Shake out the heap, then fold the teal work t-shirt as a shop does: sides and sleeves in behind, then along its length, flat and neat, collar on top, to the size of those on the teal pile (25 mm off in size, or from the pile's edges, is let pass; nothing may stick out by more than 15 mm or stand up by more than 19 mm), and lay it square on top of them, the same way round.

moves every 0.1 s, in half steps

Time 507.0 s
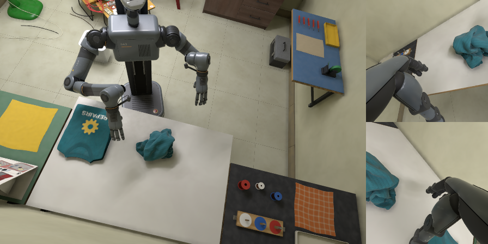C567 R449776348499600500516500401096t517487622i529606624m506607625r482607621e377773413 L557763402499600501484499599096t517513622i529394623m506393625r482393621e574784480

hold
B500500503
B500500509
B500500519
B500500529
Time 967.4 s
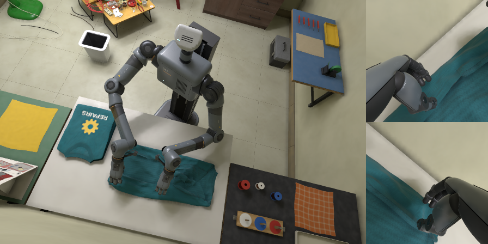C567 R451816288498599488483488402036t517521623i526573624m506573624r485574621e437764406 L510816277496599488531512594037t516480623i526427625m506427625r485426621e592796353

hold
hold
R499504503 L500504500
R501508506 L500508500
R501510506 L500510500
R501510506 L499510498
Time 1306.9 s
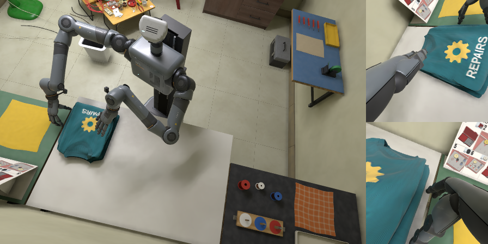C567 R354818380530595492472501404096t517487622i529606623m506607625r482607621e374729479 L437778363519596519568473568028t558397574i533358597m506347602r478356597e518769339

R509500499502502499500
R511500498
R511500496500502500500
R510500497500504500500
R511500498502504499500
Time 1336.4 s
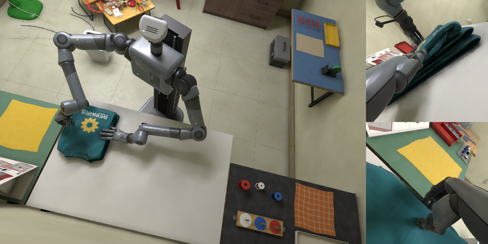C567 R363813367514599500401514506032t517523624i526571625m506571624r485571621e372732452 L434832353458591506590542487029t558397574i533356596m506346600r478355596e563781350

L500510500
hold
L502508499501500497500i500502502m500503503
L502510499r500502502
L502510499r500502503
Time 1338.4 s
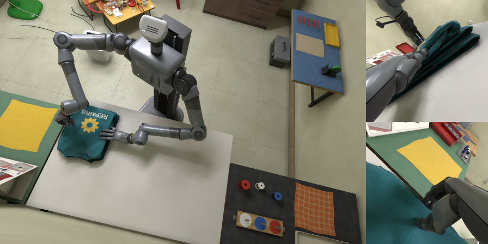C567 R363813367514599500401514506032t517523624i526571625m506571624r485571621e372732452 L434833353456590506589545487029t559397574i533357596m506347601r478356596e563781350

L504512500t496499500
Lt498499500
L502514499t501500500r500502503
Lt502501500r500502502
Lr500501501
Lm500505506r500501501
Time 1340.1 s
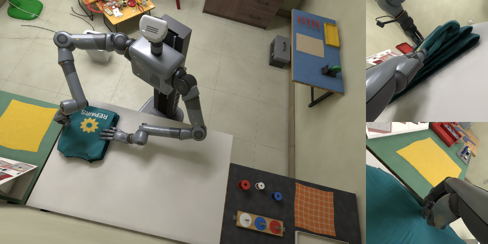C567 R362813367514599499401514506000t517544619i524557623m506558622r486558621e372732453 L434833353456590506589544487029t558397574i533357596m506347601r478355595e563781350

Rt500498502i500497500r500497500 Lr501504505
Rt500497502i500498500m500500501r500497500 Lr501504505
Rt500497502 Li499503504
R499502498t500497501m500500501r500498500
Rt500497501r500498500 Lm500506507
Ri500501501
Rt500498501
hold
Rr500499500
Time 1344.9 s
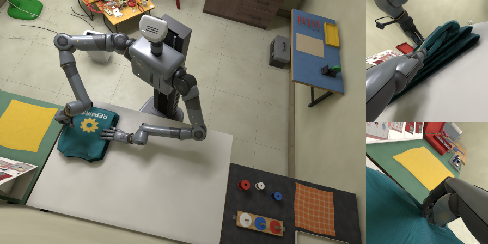C567 R361812367500600501400500506000t515543621i524553624m506554623r487550621e372733450 L434833353456589506589545487028t558397574i533357596m506347601r478355594e563781350

R493492500 Li499502502r500500498
R496496500 Lm500506506r500499499
R496500500 Lr501501502
Lr500499499
L502514499r500500502
Li499503504m500507507r500501503
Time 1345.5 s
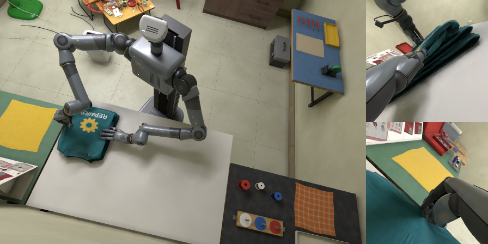C567 R361811368500600501400500506000t515543621i524553624m506554623r487550621e372732451 L434833353456590506589544487029t558397574i533357596m506346600r478353592e563781350

Lr500503505
Lm500507508r501504505
Lr501504504
Lr501503504
Lr500503504
hold
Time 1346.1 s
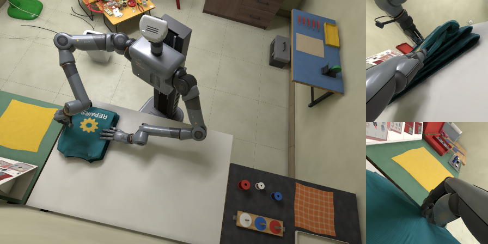C567 R361811368500600501400500506000t515543621i524553624m506554623r487550621e372732451 L434833353456589506588545487028t558397574i533357596m506347601r478355596e563781350

hold
R497496499e499490503 Li499503503
R497492499 Lr501504504
R495488499 Li499503503m500507507
R495486499
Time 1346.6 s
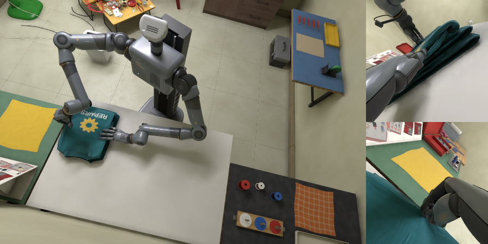C567 R360809368500600501400500506000t515543621i524553624m506554623r487550621e372731451 L434833353455589506588545487028t558397574i533358597m506347602r478356597e563781350

R495484499
R495486499 Lm500506507
R495490499
R496494500
R496496500
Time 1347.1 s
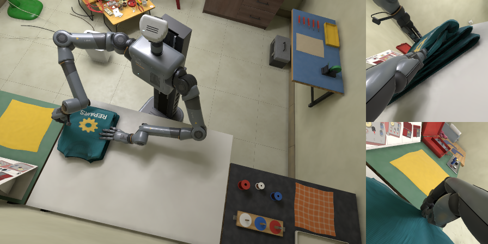C567 R360806368500600501400500505000t515543621i524553624m506554623r487550621e372729452 L434833353455589506588545487028t558397574i533358597m506347602r478356597e563781350

Lm500506506
hold
hold
hold
R497506499 Li499502503
R497510499
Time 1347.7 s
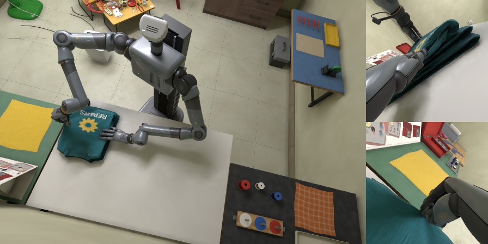C567 R359806368500600501400500506000t515543621i524553624m506554623r487550621e372729452 L434833353455589506588545487028t558397574i533357596m506347602r478356597e563781350

R496512500
R496514500
R495516499 Lm500506506
R495516499 Li499503502
R496516500
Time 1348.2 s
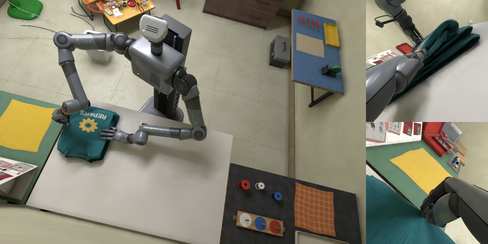C567 R359809368500600501400500506000t515543621i524553624m506554623r487550621e372731452 L434833353455589506588545487028t558397574i533357597m506347601r478356597e563781350

R496516500
R496514500
R497510499
hold
Li499502503
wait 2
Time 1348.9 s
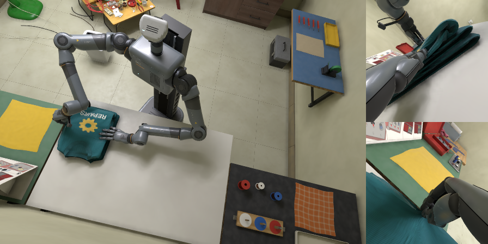C567 R358812368500600501400500506000t515543621i524553624m506554623r487550621e372732451 L434833353456589506588545487028t558397574i533357596m506347601r478356597e563781350

Li499503504
hold
R495502499t505524487i499486493m500494497r500504500 Lm500505506
R493502500t503503498i500501499m500504500r499512500
R493502500499500503500t502486502i501513501m500512501r499515500
R493502500t501482502i501515501m500513501r499509499 Lm500506506r501503504
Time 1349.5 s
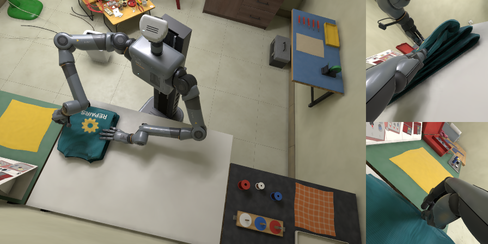C567 R357812368498600500400498506008t517537622i525560624m506562624r486562621e372732451 L434833353456589506588545487028t558397574i533357597m506347601r478356597e563781350

R493502500t501483502i501512501r499508500
R492502498501500502500t500492501i500505500
Rt500498500
R495502499499500503500i500499500 Li499502503
R493502500499500503500t500501500m500499500
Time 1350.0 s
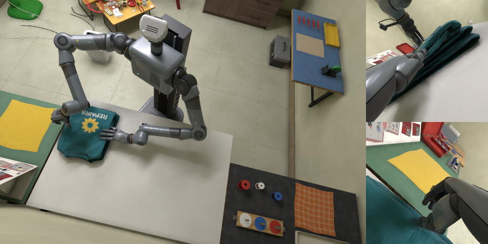C567 R356812368497600500400497506026t517526623i525568624m506568624r486568621e372733451 L434833353455589506588545487028t558397574i533357597m506347601r478356597e563781350

R493502500501500502500
Li499501501
hold
Lt499499499i500501500
Lt499499500
Lt500499500i500501499
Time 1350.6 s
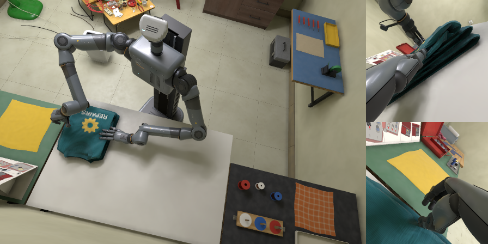C567 R355812368496600501400496506025t517526623i525567625m506567624r486568621e372733451 L434833353455589506588545487027t558396574i533357597m506347602r478356597e563781350

Li500501499
R497500499 L503514501t501501500i500501499
R494490501 L503498501t499500500i500500497
R492476502 L502476499i500499496m500505506
R489466504500496500500e501474513 L498454501500500493500i500499495r501503503
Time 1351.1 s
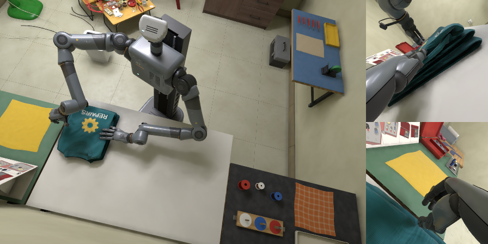C567 R354809368496600501400496505025t517526623i525567625m506567624r486568621e372732452 L434829353458590506590543487026t558397574i533357594m506351606r478358600e563780350

R488460507500492500500e500474521 L497440502500498493500i500500501m500502502r500501501
R490462506501484497500e500478528 L499442503500492488500m500498497r500498497
R491468508503474494500 L498450504501488486500m500496495r500497497
R492474509503468494500 L500460507500484484500m500496495r500498497
R491476508502468492500 L501462506500484484500r500499499
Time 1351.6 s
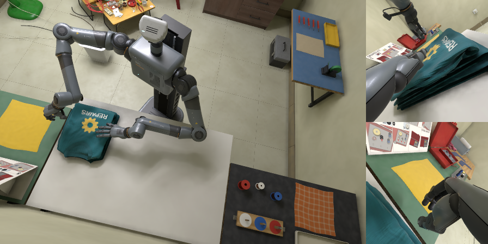C567 R351800370500600502401500484025t517526623i525567625m506567624r486568621e372725461 L434816354469595503595531497027t558397574i533357596m506348602r478356598e562780348

R493478508502468492500 L503466510500484484500
R494478510503468494500 L503468510500484484500
R494480510503468494500 L504470511501484486500
R494482510502470492500 L504472511501486486500
R495482512502470492500 L505474513500486484500
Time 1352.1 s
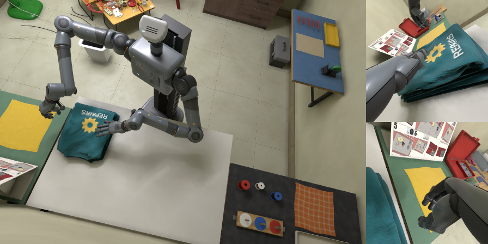C567 R349795373506600505410507458025t517526623i525567625m506567624r486568621e373722470 L435808356481598500598519510028t558397574i533357596m506347601r478356597e557781347

R497482511502468492500 L505474513500484484500
R498484513502468492500 L505474513502484483500
R498484513503468494500 L503474512502484483500
R500482512503468494500 L501474513500484484500
R500482512505468493500 L501474513501486486500
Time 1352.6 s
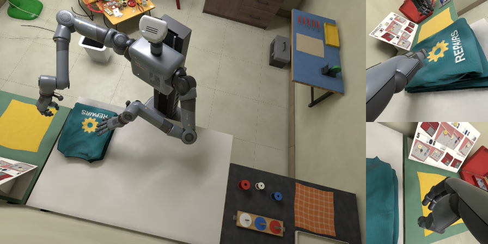C567 R349790376510599511427515433025t517526623i525567625m506567624r486568621e375719477 L437801360497600499597503526028t558397574i533358596m506347601r478356597e547779343

R502482511506468494500 L500472512504486486500
R503480510507468496500 L499472510505484485500
R503480510508470498500 L499472510508484486500
R504482511509470499500 L499472510507484489500
R505482513509468499500 L499472510506484487500
